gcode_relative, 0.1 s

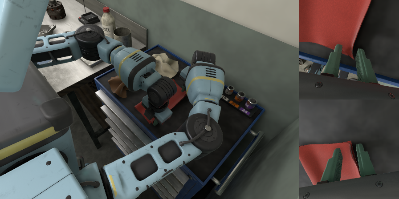R 613 -119 164, 5 17 -98, 1 -99 -17, 26. L 391 -121 164, 1 16 -99, -1 -99 -16, 26. Base. Camera 117 -381 761, 44 45 -78, 73 -69 1

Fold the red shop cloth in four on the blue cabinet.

T1 G91 G1 X0.0 Y-6.5 Z2.5 A-2.6 B0.0 C0.0 S26.3
T2 G91 G1 X0.1 Y-4.9 Z2.5 A-2.6 B0.0 C-0.3 S25.9
